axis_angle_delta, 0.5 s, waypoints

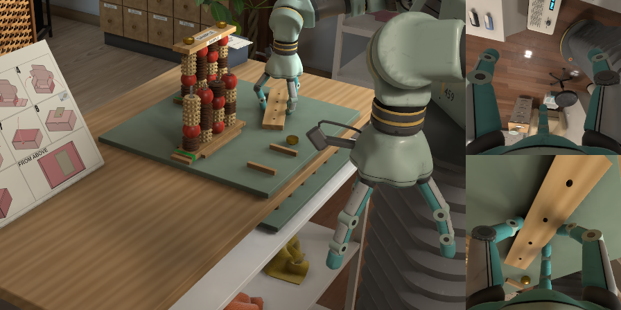R 248 -610 30, 0 0 -100, -95 32 0, 51, tips 0 -43 147, 21 19 144, -22 19 144. L 390 357 310, 0 0 -100, 0 -100 0, 142, tips 0 82 147, 71 -41 147, -71 -41 147. Base. Camera 731 1064 826, -19 -86 -48, -98 19 3

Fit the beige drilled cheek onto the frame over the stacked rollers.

right position: 0.2 0.2 4.5; rotation: 0.45 0.89 -0.01 0.2; gripper: 3.7; thumb: 0.0 1.3 -0.2; index: 0.1 -0.7 -0.1; middle: -0.1 -0.7 0.0
left position: 0.0 -0.1 0.0
base: 0.0 0.0 0.0
